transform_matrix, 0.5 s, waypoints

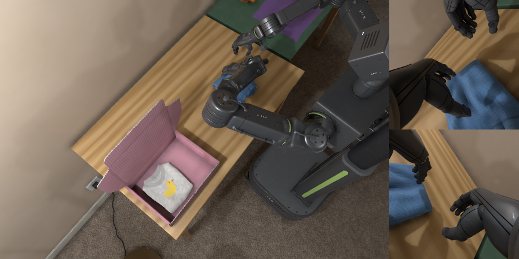R 537 -13 84, -4 -2 -100, 86 51 -5, 36, tips 13 15 104, 18 63 105, 3 64 105, -11 64 102, -23 66 92. L 478 96 63, -3 1 -100, -100 -1 3, 69, tips 12 1 105, 18 -80 106, 3 -80 105, -11 -80 102, -24 -83 88. Base. Camera 65 682 1116, 31 -25 -92, -69 -72 -4
right matrix: -0.512 0.858 -0.042 0.537 0.859 0.512 -0.021 -0.013 0.003 -0.047 -0.999 0.084; gripper: 0.036; thumb: 0.013 0.015 0.104; index: 0.018 0.063 0.105; middle: 0.003 0.064 0.105; ring: -0.011 0.064 0.102; little: -0.023 0.066 0.092
left matrix: 0.007 -1.000 -0.026 0.478 -1.000 -0.008 0.005 0.096 -0.006 0.026 -1.000 0.063; gripper: 0.069; thumb: 0.012 0.001 0.105; index: 0.018 -0.080 0.106; middle: 0.003 -0.080 0.105; ring: -0.011 -0.080 0.102; little: -0.024 -0.083 0.088
base: 0.000 0.000 0.000

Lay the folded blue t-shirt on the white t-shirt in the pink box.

right matrix: -0.468 0.880 -0.080 0.536 0.884 0.466 -0.040 0.020 0.002 -0.090 -0.996 0.076; index: 0.018 0.064 0.105
left matrix: -0.206 -0.976 -0.066 0.504 -0.978 0.206 0.016 0.124 -0.002 0.068 -0.998 0.072; gripper: 0.055; thumb: 0.013 -0.006 0.105; index: 0.017 -0.074 0.106; middle: 0.003 -0.074 0.105; ring: -0.011 -0.073 0.102; little: -0.023 -0.073 0.092
